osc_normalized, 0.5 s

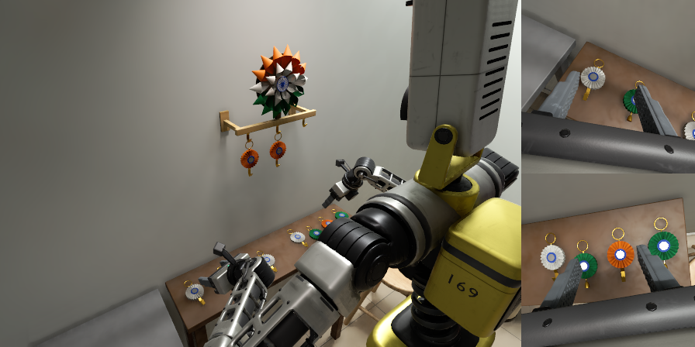R 474 -211 132, 48 9 -88, 9 -99 -5, 69. L 410 320 138, 79 21 -57, 26 -96 0, 68. Camera -160 530 801, 72 -47 -50, -55 -83 -1

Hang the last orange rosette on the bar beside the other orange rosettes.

[0.034, -0.042, -0.466, -0.076, 0.240, -0.119, -0.25, 0.000, 0.002, 0.000, 0.000, 0.000, 0.000, -0.24]
